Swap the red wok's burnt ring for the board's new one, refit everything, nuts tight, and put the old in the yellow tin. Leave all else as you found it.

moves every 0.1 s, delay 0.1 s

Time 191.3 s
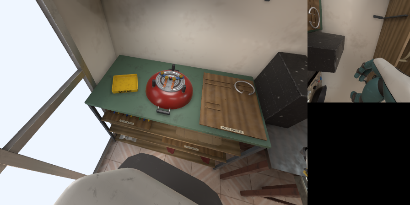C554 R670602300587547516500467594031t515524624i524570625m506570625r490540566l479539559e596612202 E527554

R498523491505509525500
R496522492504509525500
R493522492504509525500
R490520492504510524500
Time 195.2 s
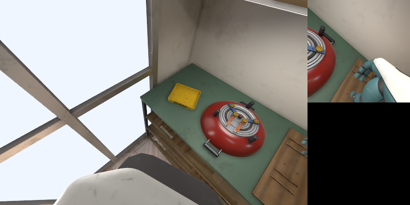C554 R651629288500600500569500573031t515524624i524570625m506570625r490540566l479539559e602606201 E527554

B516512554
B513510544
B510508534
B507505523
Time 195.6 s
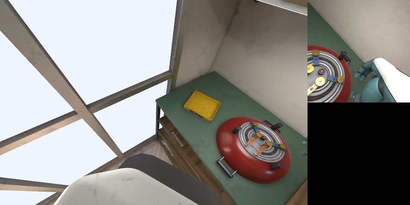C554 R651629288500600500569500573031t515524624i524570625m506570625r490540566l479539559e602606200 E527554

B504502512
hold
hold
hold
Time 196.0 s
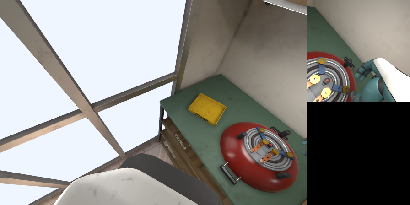C554 R651629288500600500569500573031t515524624i524570625m506570625r490540566l479539559e602606200 E527554

hold
hold
hold
hold
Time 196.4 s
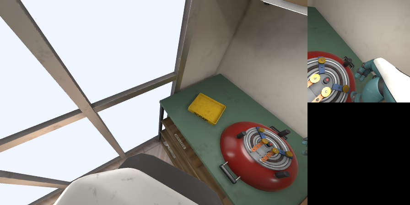C554 R651629288500600500569500573031t515524624i524570625m506570625r490540566l479539559e602606201 E527554

hold
hold
E492500
E472499
E442498
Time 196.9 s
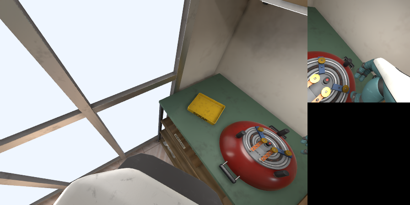C554 R649629294500600500566500575031t515524624i524570625m506570625r490540566l479539559e603606205 E525554

E410496
E381495
E360494
E348494
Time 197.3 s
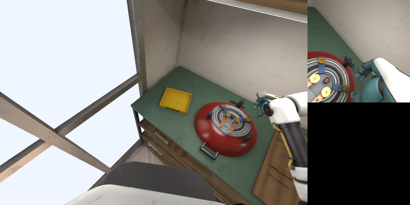C553 R606629352500600500526500596031t515524624i524570625m506570625r490540566l479539559e604607252 E499553

E347494
E355495
E373495
E400496
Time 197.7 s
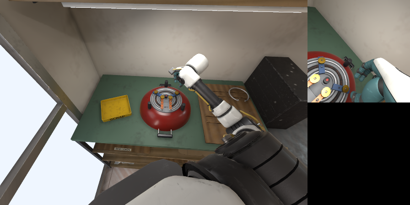C552 R513630390500600500464500593031t515524624i524570625m506570625r490540566l479539559e571607309 E462551

E434498
hold
hold
hold
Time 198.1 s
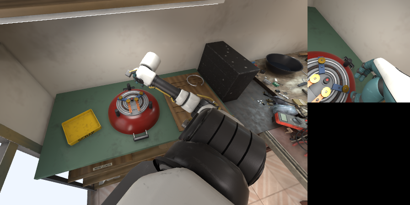C551 R477630389500600500444500583031t515524624i524570625m506570625r490540566l479539559e552607322 E449551

hold
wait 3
R499494499500503500500
R499490499500507500500
R499493500500512500500
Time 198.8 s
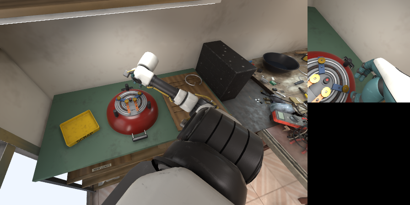C551 R476629388500600500445500583031t515524624i524570625m506570625r490540566l479539559e551607323 E449551

R499500500500516500500
R499506500500519500500
R499507500500520500500
R499508500500520499500
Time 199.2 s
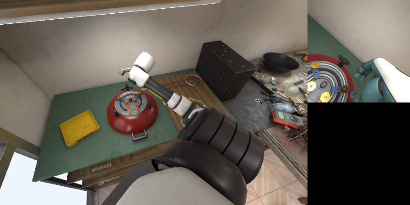C551 R476629389499600500466500594031t515524624i524570625m506570625r490540566l479539559e540615318 E449551

R499507501500520499500
R499508501500520500500
R500508500501519500500
R500508500501519499500
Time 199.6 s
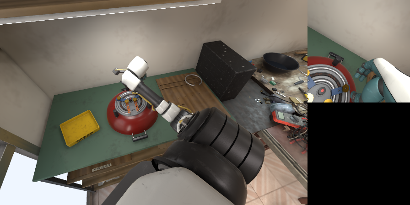C551 R476633390499600500494500600031t515524624i524570625m506570625r490540566l479539559e529620314 E449551

R499507500500520499500
R499507500500520500500
R499507500500519500500
R500508500500519500500
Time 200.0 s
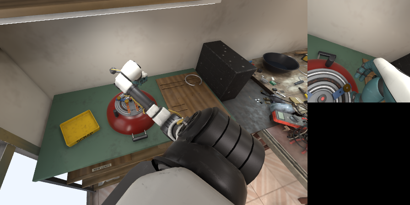C551 R476637390500600500522500598031t515524624i524570625m506570625r490540566l479539559e519622311 E449551

R500507500500519500500
R500507500500520499500
R500507500500520499500
R500508499500520500500
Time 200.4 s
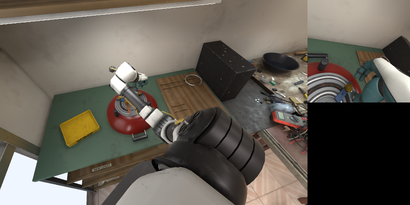C551 R476641391500600500547500588031t515524624i524570625m506570625r490540566l479539559e511621310 E449551

R500508499501519500500
R500507499501519500500
R500505499500517500500
R500503499500511500500
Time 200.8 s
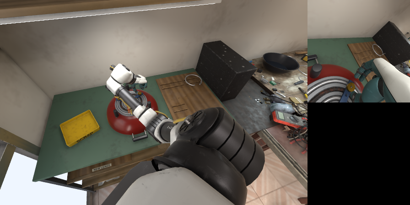C551 R476644391500600500569500572031t515524624i524570625m506570625r490540566l479539559e505619311 E449551

hold
hold
hold
hold
hold
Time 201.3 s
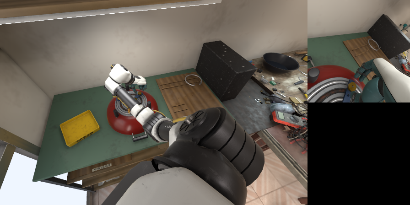C551 R476645391500600500574500567031t515524624i524570625m506570625r490540566l479539559e504618311 E449551

R501498498
hold
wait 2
R500503499500507500500
R501508499500514500500
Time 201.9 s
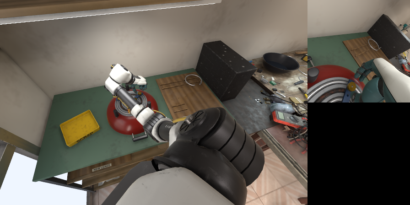C551 R476646391500600500576500565031t515524624i524570625m506570625r490540566l479539559e503618311 E449551

R500512499500517500500
R500512498500516500500
R500507498500511500500
hold
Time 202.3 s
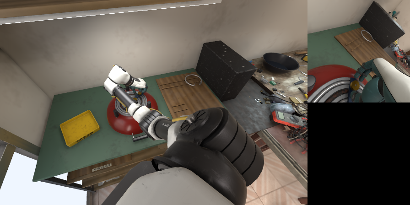C551 R477651391500600500588500548031t515524624i524570625m506570625r490540566l479539559e499616313 E449551

hold
hold
R500498499t500510500i500489500m500489500
R500498499500499500500t501507499i499498500m500497499
Rt500504500i499497500m500496500
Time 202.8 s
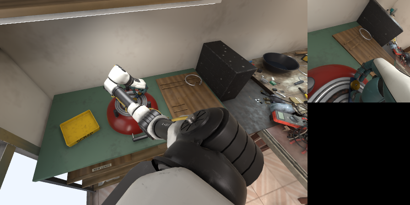C551 R476651391500600500588500547021t515528624i524565625m506565626r490540566l479539559e499616313 E449551

R500498499500499500500t501504499i499498499m500498499
R500498499500498500500t502515496i499491498m500491497r500501498l500500498
R500498499500497500500t503524491i499487496m500488495r500500497
R501498499500492500500t503524491i499487496r500500497l501500497
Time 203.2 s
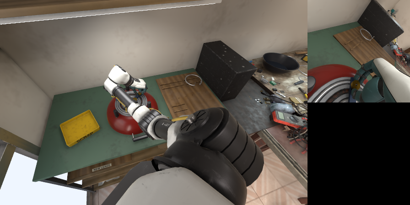C551 R476651391500600499587500549017t515531624i523563625m506562624r490541565l479539558e500616313 E449551

R500498499500485500500t503524491i498487496m499490496r500500497
R500498499501470500500t503526489i498486495m499488495r500500497l501501498
R500498499501455500500t502527489r500500497l500500498
R501498499500447500500i498485495m500489495r500500497l500500498
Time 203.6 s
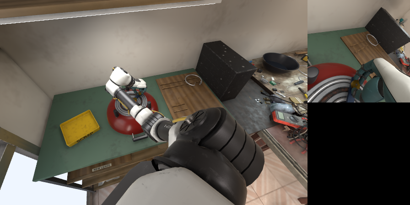C551 R477651391500600500569500573015t516532624i524563625m505561624r490540561l479540555e509621309 E449551

R500498500500445500500l500500498
R500498500500445500500r500501497l500501498
R500498499500444501500
R499498499500444501500
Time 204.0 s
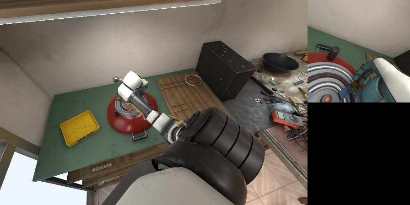C551 R476651391501600500500500600014t516532624i525562625m505561624r491541558l479540553e531623309 E449551

R499498499500445501500t501526489r499501499l500501499
R499498499500448500500
R499498498500450500500
R499498498500452501500t500526490r500502499l500501499
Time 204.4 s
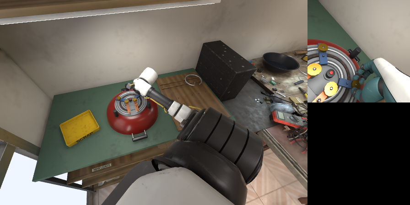C551 R476651391501600500432500573014t516532624i525563625m505561624r490542557l478541552e549612318 E449551

R499498498499454501500
R499498498499456500500
R499499498500455500500
R499499499500454500500
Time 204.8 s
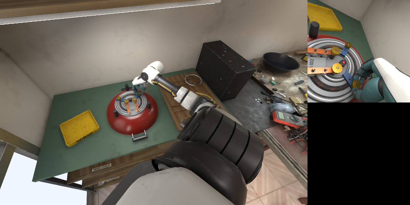C551 R476651391501600500402501518014t514533624i525562625m505562625r490543556l478542551e547605326 E449551

R499499499500452500500
R499499498500450500500
R499499498500454500500
R499498498499461500500
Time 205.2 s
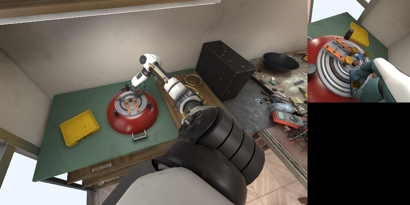C551 R476651391500600501412500453014t514532624i525562625m505561624r490543556l478542551e526601334 E449551

R499498497500476500500
R500498497500489500500t503526489i496486495
R500498497
hold
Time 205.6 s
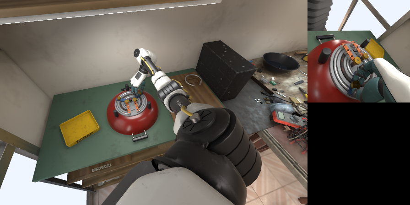C551 R476651391499600500429499429015t515532624i524562625m505561624r490543556l478542551e517597336 E449551

hold
R500497498501504499500t502517494i498491497m500493497
R500497498501511499500t500503500i500498500m500499500
R500496498501525499500t500499500i500502500m500502500
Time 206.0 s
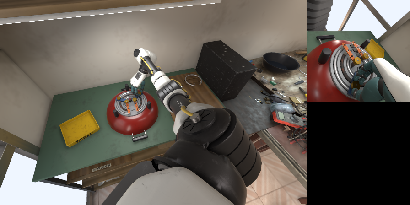C551 R476651391499600500427499431016t514531624i523562625m505561624r490543556l478542551e520598335 E449551

R501496498501538499500t500497500i500504500m500504500
R502496498500545500500t501497500i500505500m500505500
R501496498500547501500t501497500i500503500
R500496499500547501500m500502500r500499502l500499501
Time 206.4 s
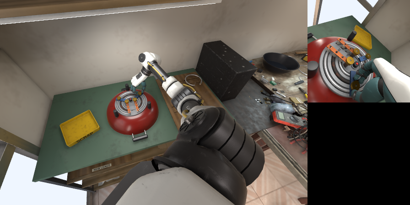C551 R476650391501600500403501476024t514527624i524567625m505565625r490543556l478542551e541603330 E449551

R499497498501546501500m501502500r500496504l501498505
R498497498501545501500i500501500r500499505l500499503
R498497498500545500500m501501501r500499503l501498505
R499498499500546500500r500501504l500500503
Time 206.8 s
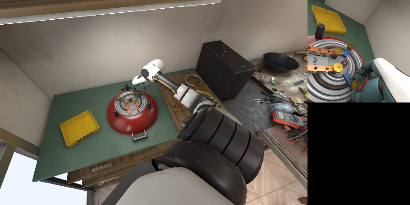C551 R476649391500600500408500539027t515526624i524568625m506568625r490541560l478541554e552607322 E449551

R499499499500548500500m500501500
R499499499500552500500r500500503l500500502
R499499500500555500500
R499500500501556499500r500500502
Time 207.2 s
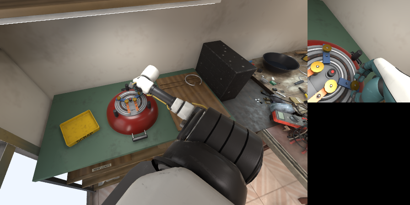C551 R476649391500600500453500588028t515525624i524568625m506569625r490541564l478540558e541619313 E449551

R500501499500557499500r500499501l501500501
R499502498499556499500r500499501
R499501499499557499500l501499501
R499501499499557499500
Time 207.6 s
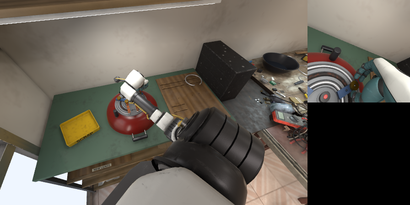C551 R476650391499600500529501596028t515525624i524568625m506569625r490540566l479540559e517623308 E449551

R499501498500554499500
R500501498500545498500
R500500498499533499500
R500499498499517499500
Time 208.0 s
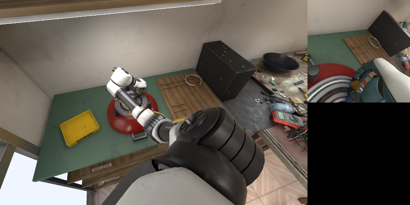C551 R477651391500600500583500555028t515525624i524568625m506569625r490540566l479539560e500617312 E449551

hold
hold
hold
Rt500503500i500497500m500497500
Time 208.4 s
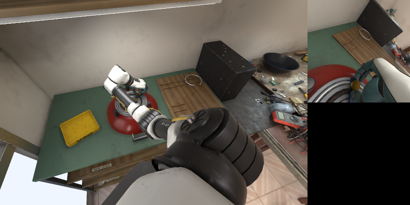C551 R477651391501600500588500547028t515525624i524568625m506569625r490540566l479539560e499615313 E449551

Rt500505500i500496500m500496500
R500498499500499501500i500496500m500496500
Rt500505500i500496500m500496500
R501498499500498500500t500499500i500496500m500496500
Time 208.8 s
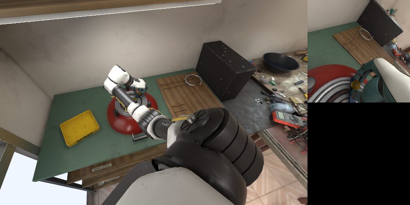C551 R476651391500600499588500548021t514529625i524564625m506565625r490540566l479539560e499616313 E449551

R500498499500497500500i500501500m500496500
R500498499500492500500t501508498i499498499m500499499l500500499
R500498498500485500500t502516496i499495498m500497498r500500497l500500498
R500499498501470500500t501514497m500496498l501500497
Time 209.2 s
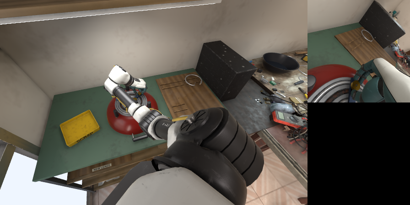C551 R476651391500600499584501555018t515529624i523563625m506562625r490540566l479539559e502617312 E449551

R501498499501456500500t501512497i499494498m500495498r500500497
R501498499500447500500i499493498r500500497l501500497
R501498499500445500500t501513496m500494498r500500497
R500498499500446500500t500515495i499492498r500500497l500500498
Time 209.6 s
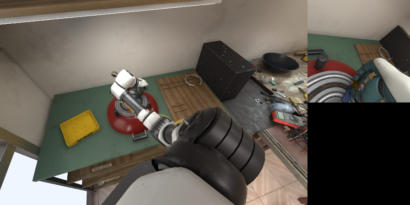C551 R477651391501600499537500593017t516531624i523563625m506562625r490540561l480539556e519624308 E449551

R500498499500445500500t500516495i499491498r500500497l500500498
R499498499500445501500m499494497l500500498
R499498499500446501500r500501498l500501498
R499498499500447501500
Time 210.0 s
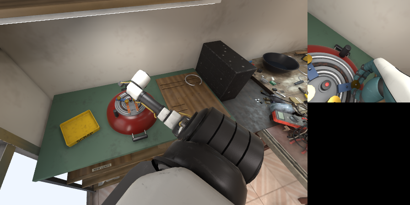C551 R476651391501600500461500592016t515531624i524563625m506562625r491540558l479539553e543618313 E449551

R499498499500450501500
R499498499499453501500r499501499l500501499
R499498499499454500500
R499498499500455500500
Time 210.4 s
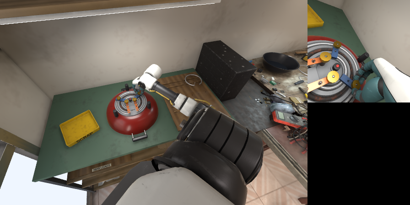C551 R476651391501600500416500554016t514531624i524563625m505562624r490541557l479540552e551609320 E449551

R500498499500455500500i499491497r500502499l500501499
R500498499499454500500
R500499499499452500500
R500499499500450500500
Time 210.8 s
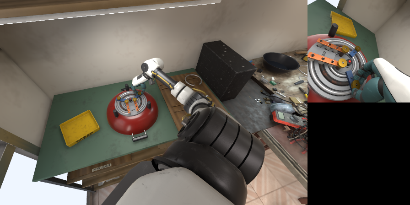C551 R476651391501600500401501486016t514531624i524563625m506562624r490543556l478542551e538603330 E449551

R500498498500454501500
R500498498500461500500
R500498497500475500500
hold
